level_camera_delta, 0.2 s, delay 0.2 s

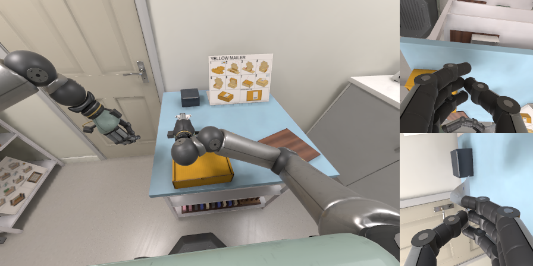R -70 395 433, -13 36 92, 5 93 -36, 0, tips 0 -6 144, 23 3 145, 0 8 147, -23 -1 145. L -270 413 357, 42 91 7, -14 -1 99, 0, tips 0 5 145, 23 -3 146, 0 -10 147, -23 -3 146. Base. Head -6 47. Camera 557, 0 73 68, 100 0 0

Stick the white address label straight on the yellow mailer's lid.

R501499497500500500500t500506497i500501500m500492497r500500500 L501499498500500500501t500498499i500501500m500503499r500501500 B437473499
